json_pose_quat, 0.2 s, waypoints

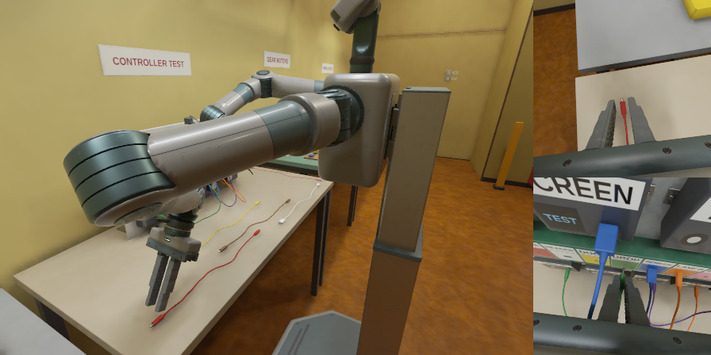R 658 77 198, 50 0 -87, 0 -100 0, 9. L 361 527 57, 1 50 -87, 100 -2 0, 23. Base. Camera -108 846 564, 45 -82 -35, -88 -48 1
{"right": {"position": [0.658, 0.077, 0.198], "rotation": [0.000, -0.966, -0.002, -0.257], "gripper": 0.009}, "left": {"position": [0.361, 0.527, 0.057], "rotation": [0.180, -0.690, -0.676, -0.186], "gripper": 0.023}, "base": [0.000, 0.000, 0.000]}

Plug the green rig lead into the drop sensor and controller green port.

{"right": {"position": [0.667, 0.078, 0.198], "rotation": [-0.001, -0.966, -0.001, -0.257], "gripper": 0.000}, "left": {"rotation": [0.179, -0.693, -0.673, -0.188]}, "base": [0.000, 0.000, -0.001]}
